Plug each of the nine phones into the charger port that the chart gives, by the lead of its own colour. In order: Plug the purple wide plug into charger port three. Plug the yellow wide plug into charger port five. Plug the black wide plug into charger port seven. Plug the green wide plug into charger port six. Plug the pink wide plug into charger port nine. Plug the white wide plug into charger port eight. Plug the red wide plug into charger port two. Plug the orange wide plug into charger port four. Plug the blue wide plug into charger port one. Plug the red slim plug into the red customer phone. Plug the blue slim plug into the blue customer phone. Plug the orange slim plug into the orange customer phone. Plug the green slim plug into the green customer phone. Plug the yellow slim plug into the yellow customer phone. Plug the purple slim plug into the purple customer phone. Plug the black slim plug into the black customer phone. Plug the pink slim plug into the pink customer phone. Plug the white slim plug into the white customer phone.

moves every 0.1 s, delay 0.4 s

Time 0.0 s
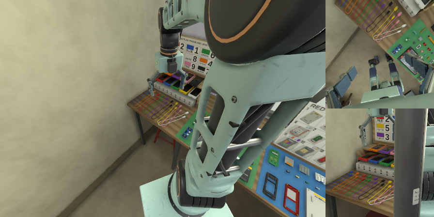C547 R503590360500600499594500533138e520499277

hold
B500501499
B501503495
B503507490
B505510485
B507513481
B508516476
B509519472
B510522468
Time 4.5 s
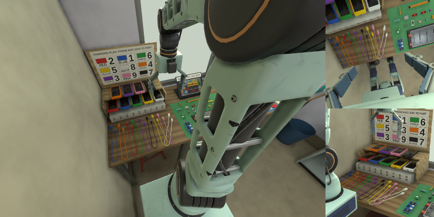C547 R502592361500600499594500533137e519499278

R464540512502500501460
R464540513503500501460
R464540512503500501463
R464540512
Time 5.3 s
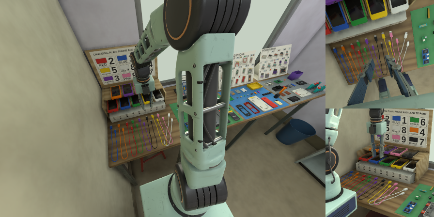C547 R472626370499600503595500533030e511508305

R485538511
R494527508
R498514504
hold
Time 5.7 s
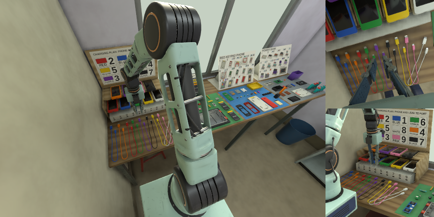C547 R457644375499600505595499533021e501518319

hold
R501500500
hold
hold
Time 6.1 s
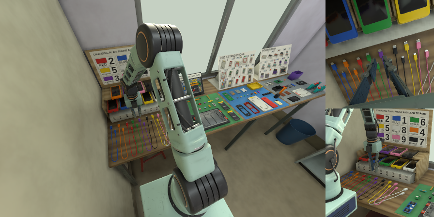C547 R453657379498600506595500533021e495526326

R502512500
R503524500
R503528501500499500500
R503524501
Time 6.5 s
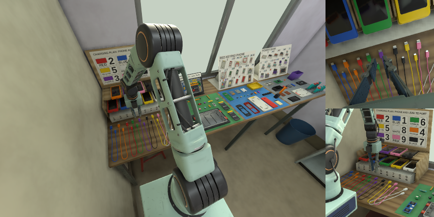C547 R453657379498600507595500533021e495526326

R502519500
R501514500
R500507500
hold
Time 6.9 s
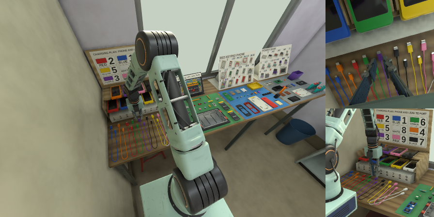C547 R454666379498600506594500533021e494530329

R500501500500500500486
hold
hold
hold
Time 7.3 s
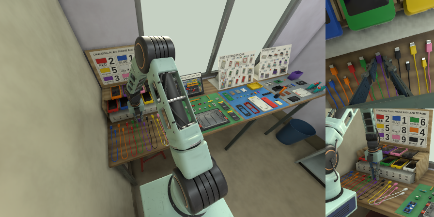C547 R454671379498600506594500533021e492534332

hold
hold
hold
hold
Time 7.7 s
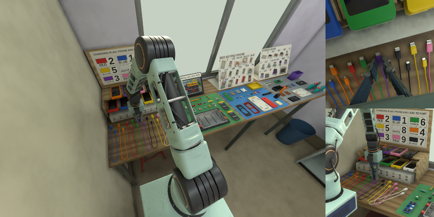C547 R454671379498600506594500533015e492534332

R498492500
R493485498
R481486495
R470493491
R463497489
R464498490501500500500
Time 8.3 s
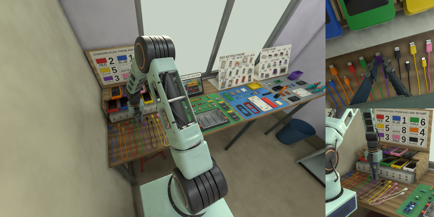C547 R455671379498600506594500533015e492533331

R474499496501500501500
R485500501
R493500503
hold
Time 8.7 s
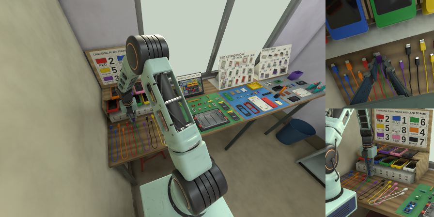C547 R443666375498600506594500533015e486532328

R500500500
hold
hold
R500500503
